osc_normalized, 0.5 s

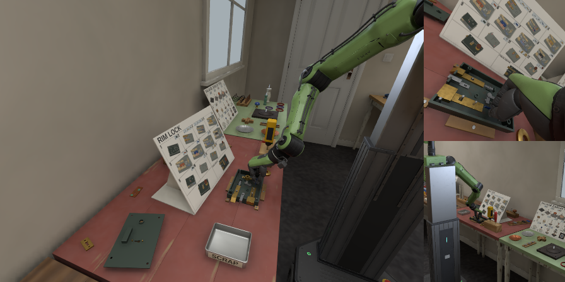R 123 -515 30, -4 3 -100, -13 -99 -2, 0, tips 14 38 125, 17 50 125, 7 45 64, -10 43 57. Base. Camera 812 -424 550, -82 -35 -45, -41 91 3

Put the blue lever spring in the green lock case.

[-0.003, 0.002, -0.041, 0.012, 0.011, -0.002, 1.00, 0.000, 0.000, 0.000, 0.000, 0.000, 0.000, 0.000, 0.000, 0.000, 0.000, 0.000, 0.000, 0.000, 0.000, 0.000]
